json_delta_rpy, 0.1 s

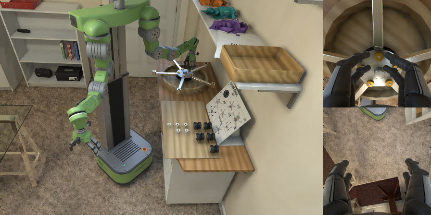R 326 -511 975, 0 0 -100, 86 52 0, 126, tips 18 -74 147, 18 74 147, -18 74 147, -18 -74 147. L 107 721 897, 0 0 -100, 98 -21 0, 32, tips 18 24 146, 18 -24 147, -18 -24 146, -18 23 146. Base. Camera 1110 -855 1978, -48 59 -65, 73 68 7

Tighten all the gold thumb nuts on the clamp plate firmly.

{"left": {"position": {"x": -3.1, "y": -1.5, "z": -0.5}, "rotation": {"roll": -0.1, "pitch": -0.1, "yaw": 11.1}, "grip": 0.26}}
